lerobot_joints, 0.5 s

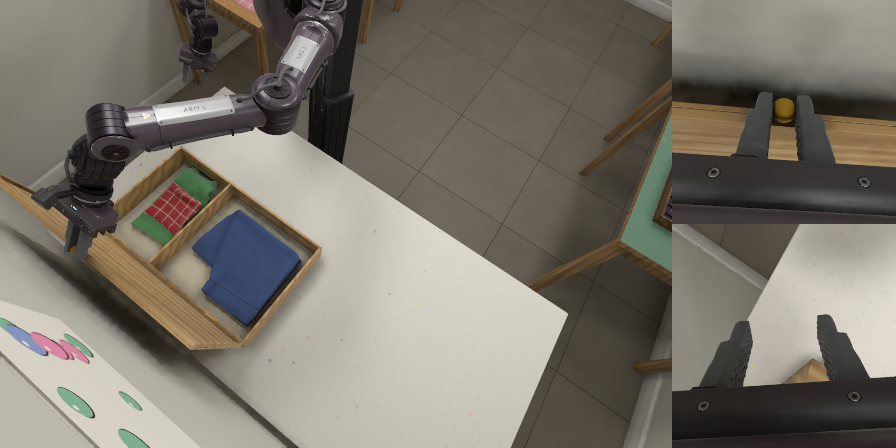R joints 6 56 -46 127 -46 -64 47, 357 -174 176, 41 0 -91, -80 48 -35, 50. L joints 94 48 -84 56 -59 -25 -65, 748 468 470, 62 30 -72, 44 -90 0, 17. Torso joints 904. Base. Camera 477 921 1208, -27 -33 -90, -88 48 9
{"right_j1.pos": 6.0, "right_j2.pos": 55.8, "right_j3.pos": -46.4, "right_j4.pos": 126.8, "right_j5.pos": -45.5, "right_j6.pos": -63.5, "right_j7.pos": 47.3, "right_grip.pos": 45, "left_j1.pos": 93.8, "left_j2.pos": 47.8, "left_j3.pos": -84.4, "left_j4.pos": 56.2, "left_j5.pos": -59.4, "left_j6.pos": -25.3, "left_j7.pos": -65.3, "left_grip.pos": 16, "t1.pos": 904.0, "forward.pos": 0.0, "left.pos": 0.0, "turn_left.pos": 0.0}

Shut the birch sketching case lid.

{"right_j1.pos": 6.0, "right_j2.pos": 55.8, "right_j3.pos": -46.3, "right_j4.pos": 126.7, "right_j5.pos": -45.6, "right_j6.pos": -63.4, "right_j7.pos": 47.3, "right_grip.pos": 45, "left_j1.pos": 94.0, "left_j2.pos": 51.5, "left_j3.pos": -82.7, "left_j4.pos": 64.3, "left_j5.pos": -64.9, "left_j6.pos": -26.7, "left_j7.pos": -60.0, "left_grip.pos": 0, "t1.pos": 904.0, "forward.pos": 0.0, "left.pos": 0.0, "turn_left.pos": 0.0}
